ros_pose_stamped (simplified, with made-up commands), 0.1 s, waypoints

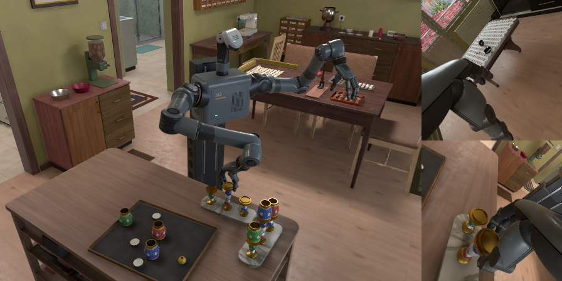R 467 -204 147, 0 0 -100, -98 -19 0, 50, tips 16 11 124, 26 78 125, 6 78 125, -13 40 66. L 423 463 448, 0 0 -100, -100 0 0, 96, tips 17 13 122, 29 -106 123, 6 -107 125, -18 -107 121. Camera 1441 -857 1020, -76 43 -49, 49 87 2
right_pose: {position: {x: 0.4672, y: -0.2039, z: 0.1469}, orientation: {x: -0.771, y: 0.637, z: -0.001, w: 0.000}}
right_gripper: {position: 0.0501}
right_thumb: {thumb_x: 0.0159, thumb_y: 0.0115, thumb_z: 0.1236}
right_index: {index_x: 0.0264, index_y: 0.0784, index_z: 0.1249}
right_middle: {middle_x: 0.0056, middle_y: 0.0778, middle_z: 0.1249}
right_ring: {ring_x: -0.0131, ring_y: 0.0401, ring_z: 0.0662}
left_pose: {position: {x: 0.4228, y: 0.4626, z: 0.4484}, orientation: {x: 0.707, y: -0.707, z: 0.000, w: 0.000}}
left_gripper: {position: 0.0960}
left_thumb: {thumb_x: 0.0168, thumb_y: 0.0126, thumb_z: 0.1220}
left_index: {index_x: 0.0291, index_y: -0.1060, index_z: 0.1235}
left_middle: {middle_x: 0.0056, middle_y: -0.1069, middle_z: 0.1246}
left_ring: {ring_x: -0.0180, ring_y: -0.1070, ring_z: 0.1210}

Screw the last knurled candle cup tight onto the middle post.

right_pose: {position: {x: 0.4677, y: -0.2047, z: 0.1468}, orientation: {x: -0.662, y: 0.750, z: -0.001, w: 0.000}}
right_gripper: {position: 0.0485}
right_thumb: {thumb_x: 0.0169, thumb_y: 0.0125, thumb_z: 0.1236}
right_index: {index_x: 0.0265, index_y: 0.0782, index_z: 0.1248}
right_middle: {middle_x: 0.0056, middle_y: 0.0768, middle_z: 0.1249}
right_ring: {ring_x: -0.0132, ring_y: 0.0401, ring_z: 0.0658}
left_pose: {position: {x: 0.4229, y: 0.4622, z: 0.4490}, orientation: {x: 0.708, y: -0.706, z: 0.000, w: 0.000}}
